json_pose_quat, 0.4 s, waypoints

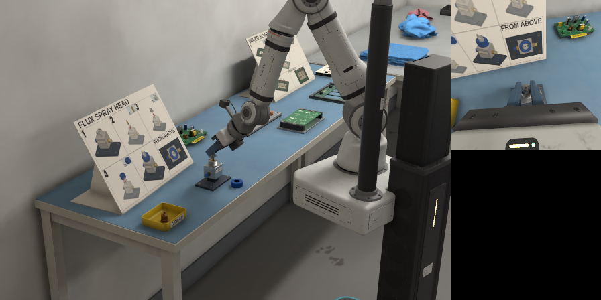R 417 291 112, 69 17 -70, 23 -97 0, 18. Camera -1068 1532 918, 70 -61 -38, -66 -75 0
{"arm": {"position": [0.417, 0.291, 0.112], "rotation": [0.045, -0.917, -0.109, -0.382], "gripper": 0.018}}

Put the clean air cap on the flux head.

{"arm": {"position": [0.418, 0.290, 0.098], "rotation": [0.046, -0.917, -0.109, -0.382], "gripper": 0.000}}
